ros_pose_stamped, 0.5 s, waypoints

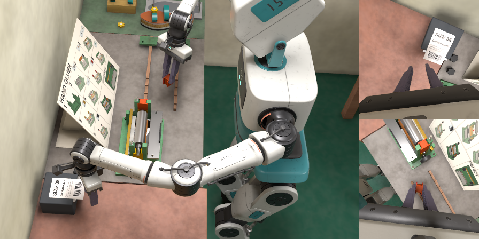R 377 -182 164, 11 13 -99, 75 -66 0, 22. L 618 301 115, 0 0 -100, 46 -89 0, 43. Base. Camera 407 1136 1616, -4 -61 -79, -100 -1 5
right_pose: {position: {x: 0.3774, y: -0.1821, z: 0.1645}, orientation: {x: -0.908, y: -0.412, z: -0.074, w: 0.035}}
right_gripper: {position: 0.0222}
left_pose: {position: {x: 0.6181, y: 0.3008, z: 0.1153}, orientation: {x: 0.972, y: 0.235, z: -0.003, w: 0.002}}
left_gripper: {position: 0.0432}
base: {forward: 0.0000, left: 0.0000, turn_left: 0.000}

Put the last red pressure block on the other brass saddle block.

right_pose: {position: {x: 0.4455, y: -0.0102, z: 0.2118}, orientation: {x: -0.982, y: -0.169, z: -0.087, w: 0.015}}
right_gripper: {position: 0.0002}
left_pose: {position: {x: 0.6177, y: 0.3009, z: 0.1158}, orientation: {x: 0.972, y: 0.235, z: -0.003, w: 0.002}}
base: {forward: 0.0000, left: 0.0001, turn_left: 0.000}
